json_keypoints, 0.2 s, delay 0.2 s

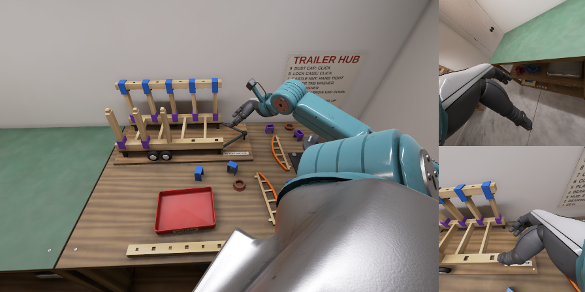R 375 -545 165, 59 38 -71, 34 -92 -20, 58, tips 15 10 125, 22 83 126, 4 83 125. L 471 378 241, 0 0 -100, -100 0 0, 96, tips 15 12 123, 21 -106 124, 4 -106 125. Base. Head -54 44. Camera 98 -67 563, 42 -59 -69, -81 -58 0
{"right": {"points": [304.3, -590.3, 250.2, 362.1, -509.3, 172.5, 388.5, -581.0, 156.6], "thumb": [14.8, 10.3, 124.6], "index": [21.5, 83.5, 125.7], "middle": [4.0, 83.1, 125.3]}, "left": {"points": [471.5, 377.8, 361.3, 413.4, 377.8, 241.3, 529.4, 377.9, 241.3], "thumb": [15.2, 12.0, 123.1], "index": [21.2, -105.7, 124.2], "middle": [4.1, -106.2, 125.3]}, "base": [0.0, 0.0, 0.000], "head": [-0.949, 0.760]}

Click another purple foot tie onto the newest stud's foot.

{"right": {"points": [272.2, -608.4, 228.6, 354.4, -569.6, 141.1, 333.3, -642.7, 123.6], "thumb": [14.9, 9.9, 124.6], "index": [21.5, 83.7, 125.8], "middle": [4.0, 83.3, 125.4]}, "left": {"points": [471.7, 377.5, 361.4, 413.6, 377.6, 241.4, 529.6, 377.7, 241.3]}}
